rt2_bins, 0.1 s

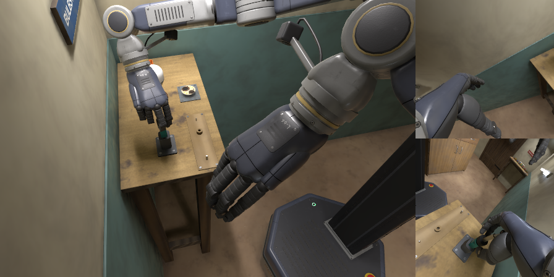R 545 -372 115, 0 0 -100, -5 100 0, 28, tips 15 25 124, 24 68 126, 6 68 125, -10 40 66, -21 39 60. L 492 -50 274, 0 0 -100, -100 0 0, 96, tips 15 12 123, 21 -106 124, 4 -106 125, -13 -107 122, -28 -104 102. Base. Camera 628 101 619, -26 -57 -78, -91 42 0

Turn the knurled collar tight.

0 128 128 128 128 128 126 195 128 131 128 128 123 128 128 124 128 128 128 128 128 128 128 128 128 128 128 128 128 0 128 128 128 128 128 128 128 128 128 128 128 128 128 128 128 128 128 128
